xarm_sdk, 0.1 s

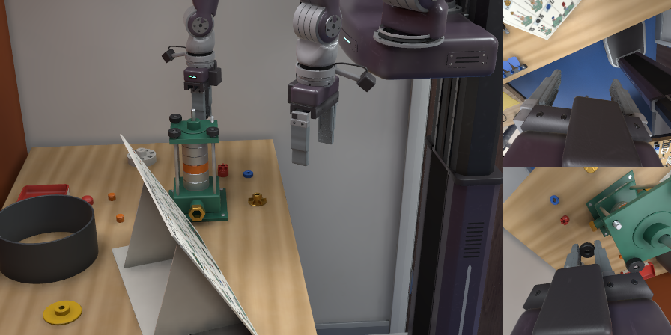R 448 -142 197, 0 0 -100, 39 92 0, 28. L 260 333 314, 0 0 -100, -57 -82 0, 94. Base. Camera 466 1516 855, -7 -90 -44, -100 8 -1
right.set_servo_cartesian([447.6, -142.0, 196.8, 179.9, -0.3, 157.3])
right.set_gripper_position(251)
left.set_servo_cartesian([259.9, 332.6, 314.5, -179.9, -0.1, -34.6])
left.set_gripper_position(850)
base.move(0.0, 0.0, 0.0)

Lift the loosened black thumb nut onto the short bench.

right.set_servo_cartesian([454.2, -162.0, 156.1, 180.0, 0.2, 148.8])
right.set_gripper_position(0)
left.set_servo_cartesian([259.7, 332.7, 314.4, -180.0, -0.1, -34.6])
base.move(0.1, 0.0, 0.0)
